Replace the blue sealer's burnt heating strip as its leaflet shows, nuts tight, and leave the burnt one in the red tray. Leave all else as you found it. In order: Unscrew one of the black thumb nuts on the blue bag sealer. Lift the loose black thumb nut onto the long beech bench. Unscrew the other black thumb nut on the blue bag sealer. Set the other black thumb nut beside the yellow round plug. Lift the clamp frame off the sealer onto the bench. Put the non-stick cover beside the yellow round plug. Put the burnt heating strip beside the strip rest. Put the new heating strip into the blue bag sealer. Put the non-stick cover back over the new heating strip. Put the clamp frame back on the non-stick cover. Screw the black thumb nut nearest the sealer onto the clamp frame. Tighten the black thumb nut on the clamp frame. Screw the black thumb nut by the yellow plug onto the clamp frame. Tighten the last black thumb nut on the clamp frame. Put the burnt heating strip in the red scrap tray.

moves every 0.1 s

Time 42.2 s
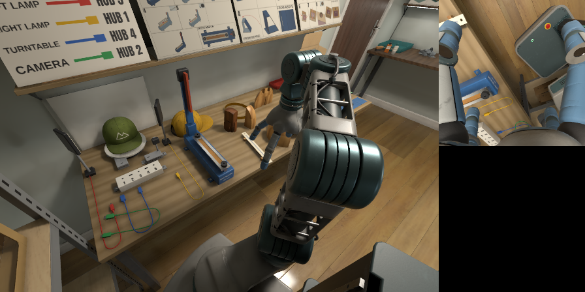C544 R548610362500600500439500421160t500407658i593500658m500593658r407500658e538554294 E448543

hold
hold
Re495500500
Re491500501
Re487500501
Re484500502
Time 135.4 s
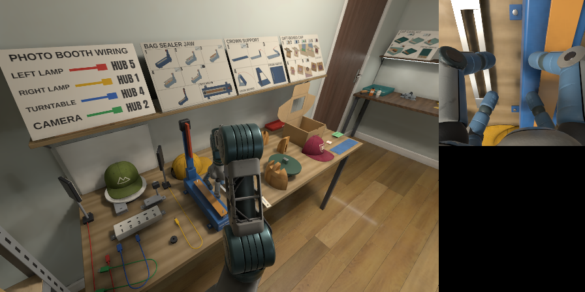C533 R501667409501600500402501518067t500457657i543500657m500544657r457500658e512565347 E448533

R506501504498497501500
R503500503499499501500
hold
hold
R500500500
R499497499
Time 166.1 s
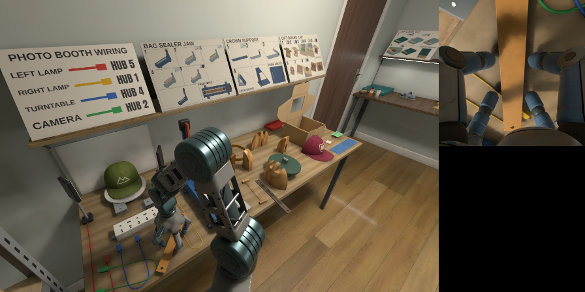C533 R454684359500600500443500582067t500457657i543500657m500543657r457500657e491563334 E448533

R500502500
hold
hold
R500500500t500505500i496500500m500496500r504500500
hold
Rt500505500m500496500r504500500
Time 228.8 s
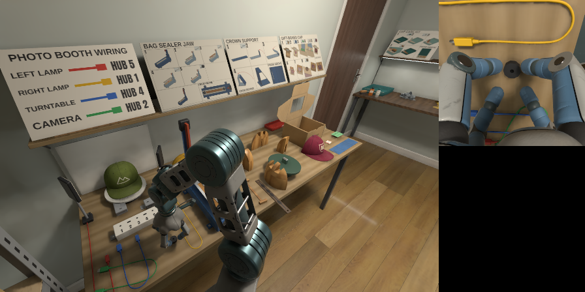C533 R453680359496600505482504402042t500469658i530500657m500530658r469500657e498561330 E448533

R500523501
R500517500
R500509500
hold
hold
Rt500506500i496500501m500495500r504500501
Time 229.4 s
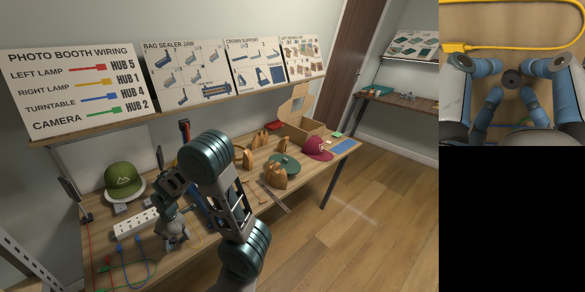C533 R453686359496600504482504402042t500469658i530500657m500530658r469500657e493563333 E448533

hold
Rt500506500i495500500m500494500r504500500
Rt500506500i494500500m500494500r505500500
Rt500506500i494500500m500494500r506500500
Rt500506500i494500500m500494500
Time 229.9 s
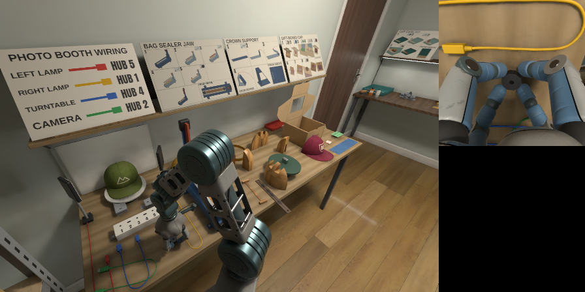C533 R454686359496600504482504402026t500478658i525500658m500523658r476500658e493563333 E448533

Rt500501500i494500500m500499500r505500500
Rt500500499i494500499r500500499
Rt500506497i494500497m500492497r507500497
Rt500512494i486500492m500483492r516500492
Rt500517492i478500488m500475487r524500488
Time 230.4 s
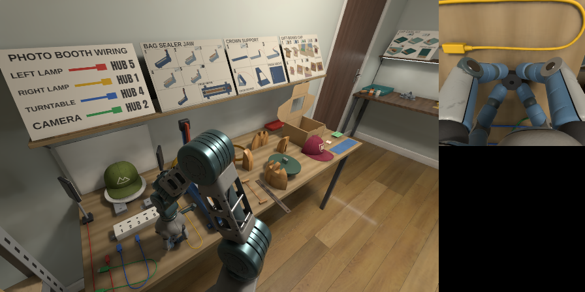C533 R454686359496600504482504402023t500480657i521500658m500522658r477500658e493563333 E448533

Rt500517492i478500487m500474486r524500487
R500500500i478500488r523500488
R500493500t500515493m500475487
R500485502
R502478508
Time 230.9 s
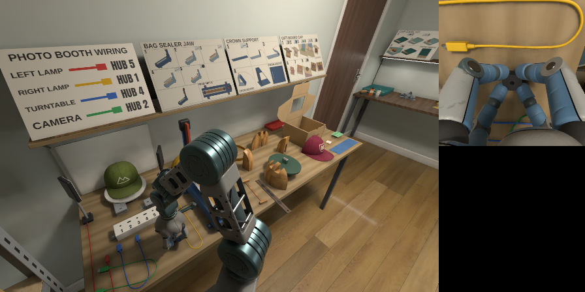C533 R454683359496600505482504402021t500481657i520500657m500522658r478500657e495562331 E448533

R505475517501500500500
R508475530
R512477540501501500500
R514479548501502501500
R515480551501502501500
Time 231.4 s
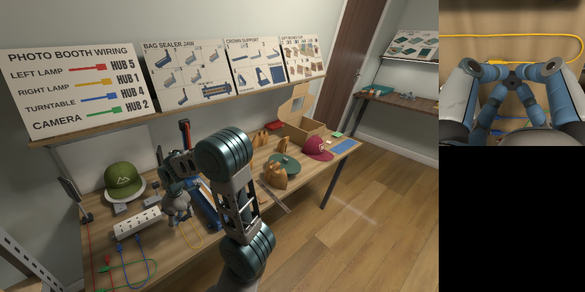C533 R458670376495600506481505402021t500481657i520500657m500522658r478500657e503561332 E448533

R515481551501502501500
R515482552
R515483552502501501500e504509520
R515484552e503510522
R515485549502501501500e501509522
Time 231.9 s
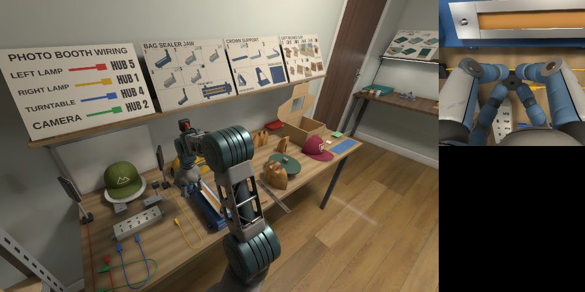C533 R466661403494600508478506403021t500481657i520500657m500522658r478500657e504565343 E448533

R512488546502500500500e499510522
R511491540502499500500i479501489m499474486r523501488
R510495534502499500500
R506504523501498500500i479501489m499474486r523501488
R502512512501497500500i479501489m499474486r523501488
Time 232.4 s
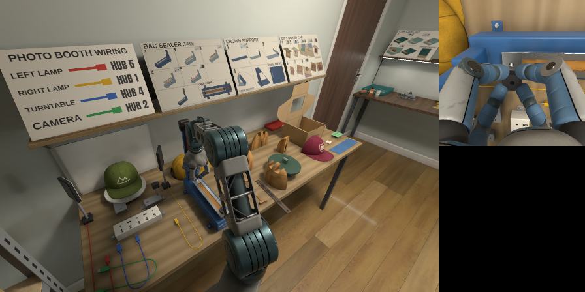C533 R472658423493599509480507402021t500481657i520500657m500522658r478500657e503571354 E448533

R501510505i479501489m499474486r523501488
Ri479501489m499474486r523501488
Ri479501489m499474486r523501488
Ri479501489m499474486r523501488
Ri479502489m499474486r523502488
R501502500i479502489m499474486r523502488
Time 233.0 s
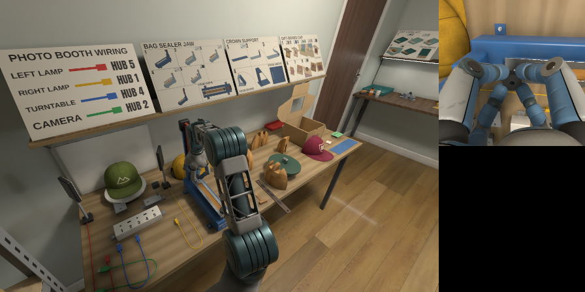C533 R472660424493599511482509402021t500481657i520500657m500522658r478500657e503571355 E448533

R501503501498501500500i479502489m499474486r523502488
R501505501i479502488m499474485r523502487
R500505501i479502488m499474485r523502487
R501506501i479502489m499474486r523502488
R500506500i479502489m499474486r523502488
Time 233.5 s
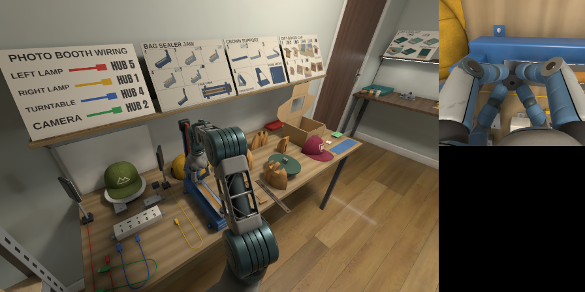C533 R472662424493599511482509402021t500481657i520500657m500522658r478500657e504572355 E448533

R500506500i479502489m499474486r523502488
Ri479502489m499474486r523502488
R500504501i479502488m499474485r523502488
Ri479502489m499474486r523502488
Ri479502489m499474486r523502488
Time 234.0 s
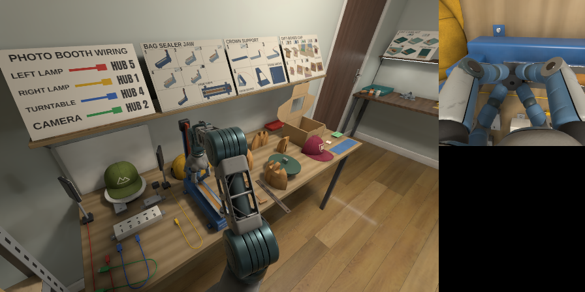C533 R472663424492599511482509402021t500481657i520500657m500522658r478500657e504572356 E448533

Ri479502489m499474486r523502488
Ri479502489m499474486r523502488
Rt500511495i484502492m499480490r518502491
Rt500504498i494501497m500493497r506501497
Rt500499500i501500500m500501500r499500500
Rt500497500i503500500m500503500r497500500
Rt500495500i505500500m500505500r495500500
R500498500t500493500i506500500m500505500r494500500
R500495499i504500500m500503499r496500500
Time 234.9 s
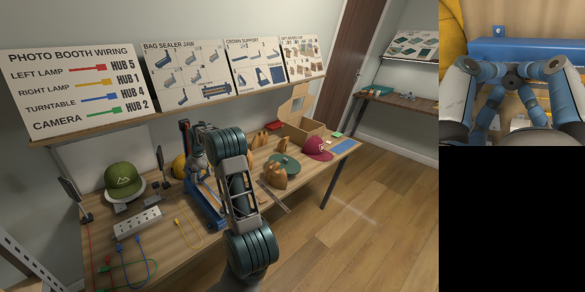C533 R473663424492599511482509402032t500476657i525500657m500527658r473500658e504572355 E448533

R500492500t500497500m500501499r500500499
R500491500r502500500
R500494500m500499500
R499497499
hold
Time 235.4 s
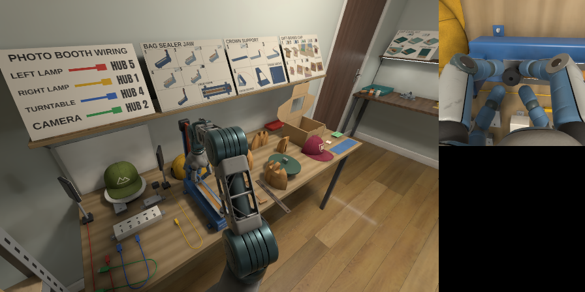C533 R473660424493599510481508402036t500473658i527500657m500527657r473500658e504571355 E448533

hold
hold
R500499500504493501500t500511500i489500500m500489500r511500500
R500498499509487503500t500508497i489500495m500488495r512500495
R501497497511484504500t500504500i497500500m500496500r504500500
